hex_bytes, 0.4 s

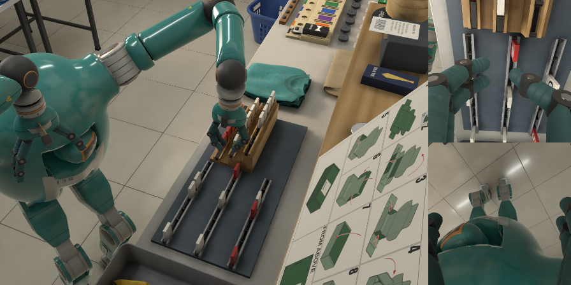R -373 715 673, -1 100 0, -80 -1 -60, 126, tips 0 -75 145, 12 74 147, -12 74 147. L 39 825 830, -1 100 2, 92 1 -38, 21, tips 0 20 145, 12 -19 147, -12 -19 147. Camera 963, 0 70 71, 100 0 0

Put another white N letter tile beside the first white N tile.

8008008008008008000008008008008008008008008008003956E28EC7EC7F77FFD52800800800800800800800800800
